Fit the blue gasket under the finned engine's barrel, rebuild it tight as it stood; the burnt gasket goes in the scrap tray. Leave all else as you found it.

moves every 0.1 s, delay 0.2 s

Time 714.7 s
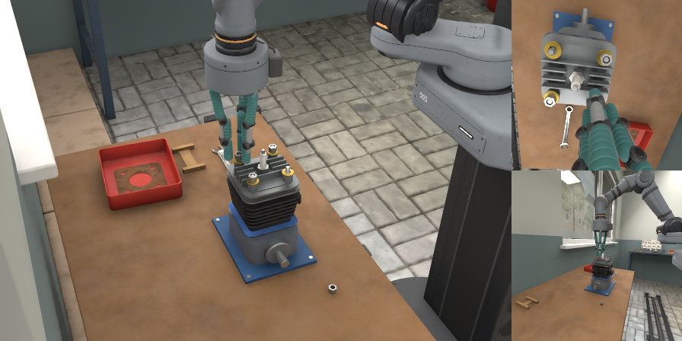C538 R489666476500600500480500402021e532567509

R500501501500500500479
hold
R500500500
hold
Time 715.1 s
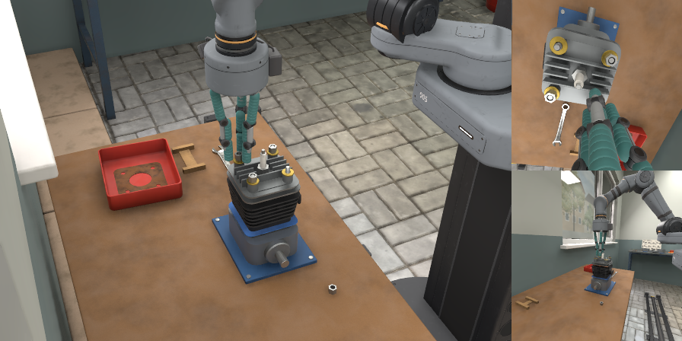C538 R489666476500600500482500402014e532567509

hold
hold
R500499501500504500500
R500499501500523500500
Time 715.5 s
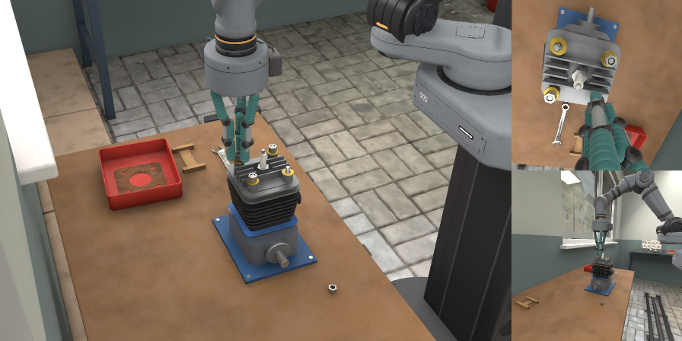C538 R489666475500600500482500402012e532567508

R500500501500543500500
R500500500500551500500
R500500500500553500500e500501502
R500500501500553500500
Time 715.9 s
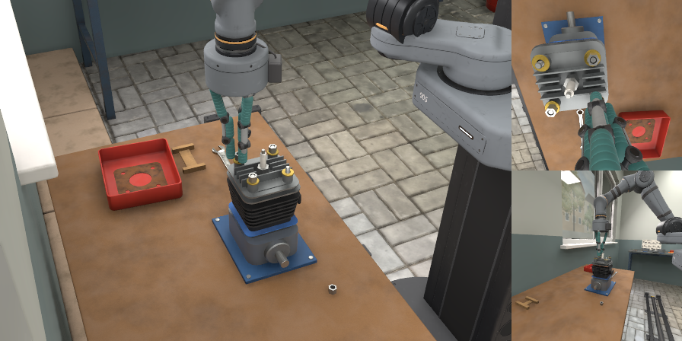C538 R489666475500600500434500425012e532567508

R500499501500553500500
R500499501500553500500
R500499501500553500500
R500500500501552500500
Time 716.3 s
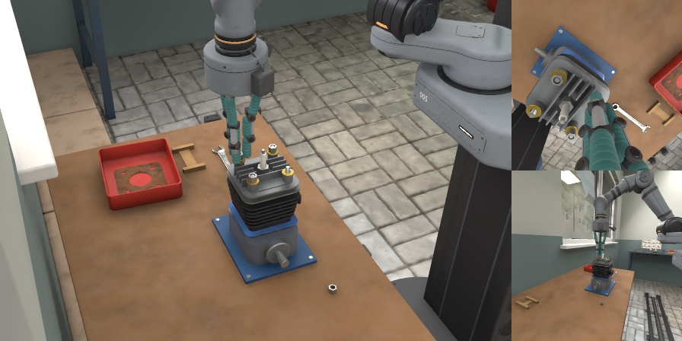C538 R489666475500600500400500496012e532567509

R500500500501552500500
R500500501500553500500
R500500501500553501500
R500500501500553501500
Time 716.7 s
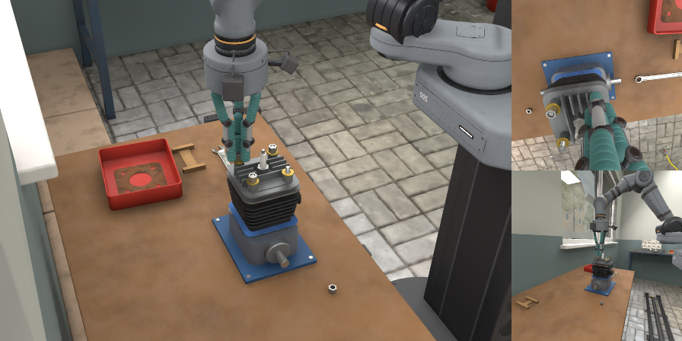C538 R489666475500600500428500569012e531566508

R500500501500553500500
R500500500500553500500e500502500
R500499500500553500500
R500499501500553500500
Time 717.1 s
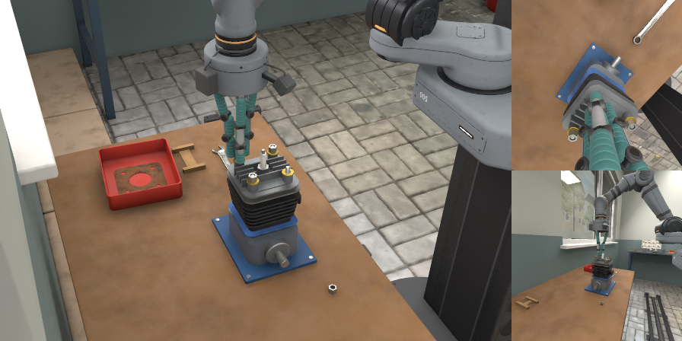C538 R489666475500600500500500600012e532566507

R500499501500553500500
R500499501501552500500
R500499500501552500500
R500500500500553500500
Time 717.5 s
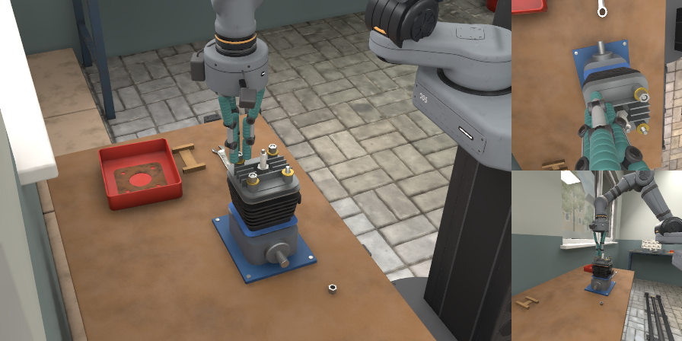C538 R489666475500600500572500569012e532566507

R500500501500553500500
R500500501501553500500
R500500500501553500500e500500500
R500499500501553500500
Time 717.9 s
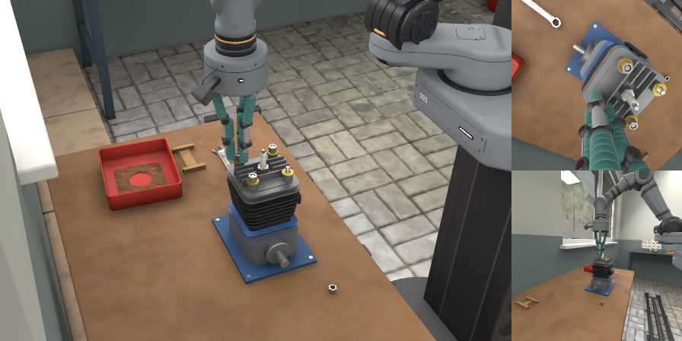C538 R489666476500600499600500496012e532565506

R500499501500549500500
R500499500500530500500
R500499500501510500500
hold
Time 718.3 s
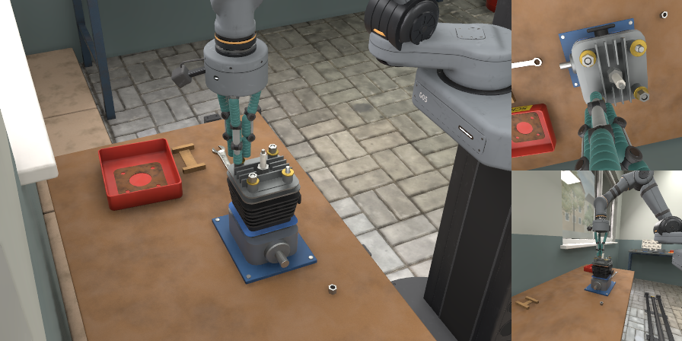C538 R489666476500600500577500436012e532564506

R500499501500500500500
hold
hold
R500499500500500500510
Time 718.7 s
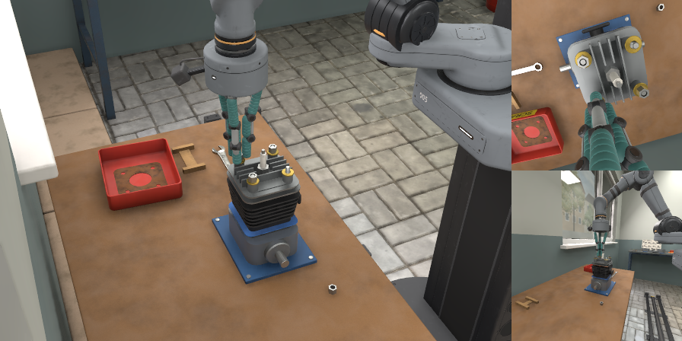C538 R489666475500600500576500435012e532565505

R500499500500500500509
hold
hold
R500501500500496500500
R501501500500478500500
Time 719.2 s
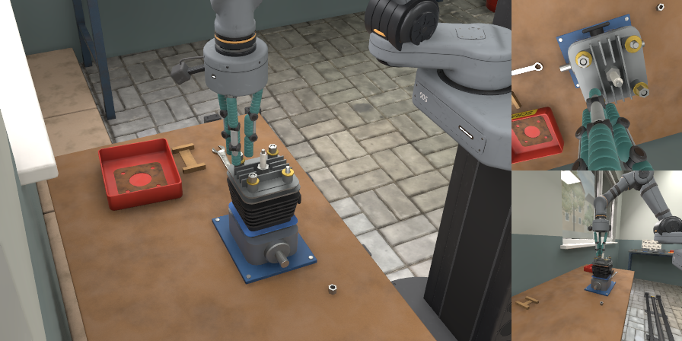C538 R489666476500600500576500435021e532564505

R501500500500458500500
R500500500500449500500
R500500500500447500500
R500500500500447500500
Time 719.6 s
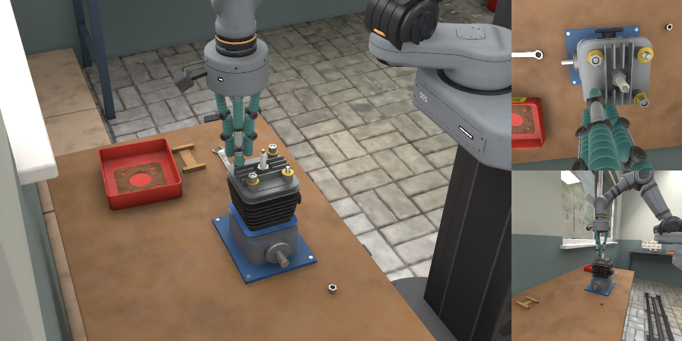C538 R489666476500600500596500472021e532565506

R500500500500447500500
R500500500499447499500
R500500500499447499500
R499500501500448500500
